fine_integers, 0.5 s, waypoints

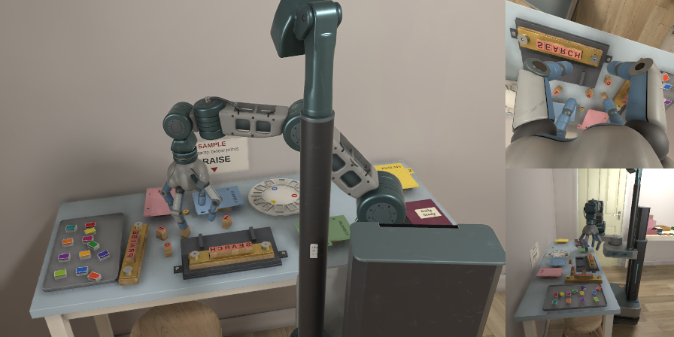R 260 464 169, 0 0 -100, 27 96 0, 84, tips 0 -52 157, 52 0 158, 0 52 157, -52 0 157. Base. Camera -758 192 920, 85 9 -52, 8 -100 -4
25957,46418,16943,4312,31114,-18,8441,0,-5164,15740,5207,0,15753,0,5177,15721,-5199,0,15732,0,0,0

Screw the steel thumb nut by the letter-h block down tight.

done
